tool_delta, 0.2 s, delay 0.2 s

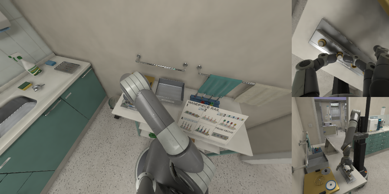R -149 851 519, 0 100 0, 95 0 32, 15, tips 0 -21 157, 30 105 171, 0 17 160, -30 105 171. Base. Camera 904, 0 82 57, 100 0 0

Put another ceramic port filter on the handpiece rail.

R499503482500500501507t500497500i500517489m500504500r500517489 B500500500
